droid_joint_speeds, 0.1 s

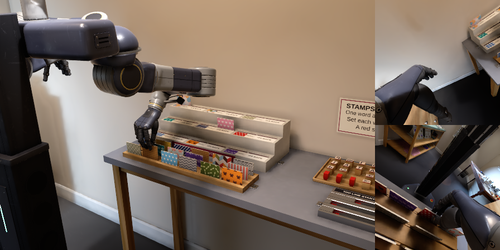R joints 15 75 -99 65 115 -97 -121, 395 -58 71, -6 1 -100, -99 14 6, 0, tips 15 39 125, 24 53 126, 6 53 126, -9 40 66, -22 39 59. L joints -24 109 70 121 -80 -102 -96, 372 350 320, 0 0 -100, -100 0 0, 96, tips 15 12 123, 21 -106 124, 4 -106 125, -13 -107 122, -28 -104 102. Torso joints 573. Base. Camera -626 -808 589, 82 47 -33, 48 -88 -5

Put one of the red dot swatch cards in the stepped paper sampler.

[0.53, 0.31, 0.20, 0.58, 0.13, 0.23, 0.76, 1.00, 0.000, 0.000, 0.000, 0.000, 0.000, 0.000, 0.000, 0.000, 0.000, 0.000, 0.000, 0.000, 0.000, 0.000, 0.000, -0.02, 0.02, -0.04, -0.01, -0.03, -0.02, 0.02, 0.00, 0.000, 0.000, 0.000, 0.000, 0.000, 0.000, 0.000, 0.000, 0.000, 0.000, 0.000, 0.000, 0.000, 0.000, 0.000, -0.011, 0.000, 0.000, 0.00]
